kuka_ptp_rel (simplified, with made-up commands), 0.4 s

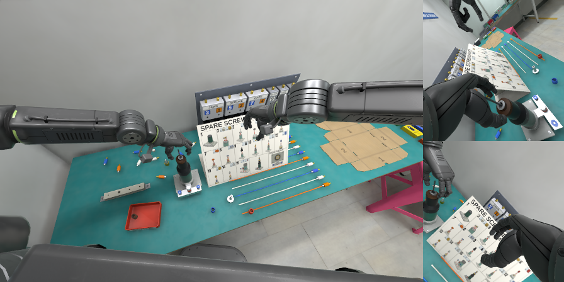R joints 114 49 -115 128 66 -52 59, 462 -100 332, 0 0 -100, 87 50 0, 40, tips 12 13 105, 20 66 105, 5 65 105, -8 34 56, -18 33 50. L joints 102 60 -123 125 75 -31 10, 426 142 229, 0 0 -100, -51 86 0, 45, tips 12 -11 105, 20 -68 106, 5 -68 105, -8 -34 55, -18 -33 50. Torso joints 788. Base. Head 4 52. Camera 129 6 701, 61 5 -79, 8 -100 0

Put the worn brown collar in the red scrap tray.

R: GRIP(39.8)
L: PTP_REL {A1 -1.77, A2 -0.30, A3 0.51, A4 -0.51, A5 -1.73, A6 0.40, A7 0.77}
